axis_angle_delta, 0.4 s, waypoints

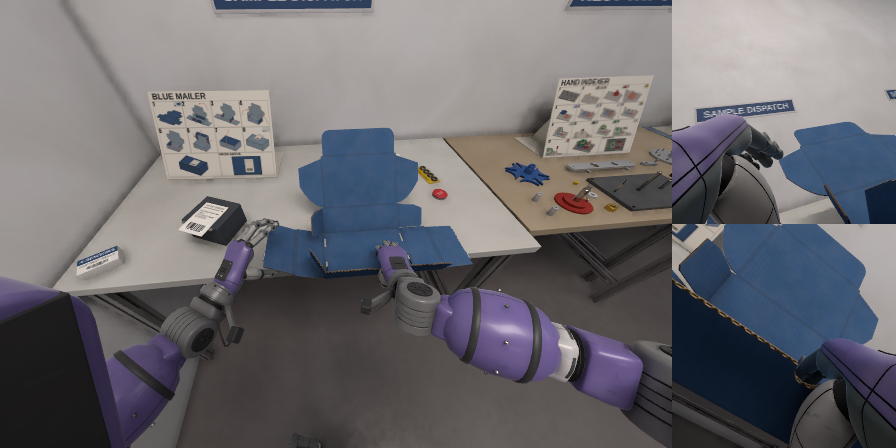R 472 -35 862, 35 7 -93, 91 20 36, 70, tips 15 4 124, 21 89 126, 4 89 125, -12 90 121. L 416 228 950, 80 -37 -48, -55 -11 -83, 96, tips 16 9 122, 21 -106 124, 4 -106 125, -13 -106 122. Base. Head 12 47. Camera 131 16 1381, 67 14 -73, 21 -98 0

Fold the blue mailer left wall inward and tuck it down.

right position: -0.7 0.1 -1.7; rotation: -0.08 0.98 0.17 3.8; gripper: 5.5; thumb: 0.0 0.1 0.1; index: 0.0 0.0 0.0; middle: 0.1 -2.2 -0.2; ring: 0.0 0.1 0.0
left position: 1.2 -1.3 2.2; rotation: -0.77 -0.02 -0.64 6.0; thumb: 0.1 0.0 0.1; index: 0.0 0.0 0.1; middle: 0.0 0.0 0.0; ring: 0.0 0.0 0.0
base: 0.0 0.0 0.0
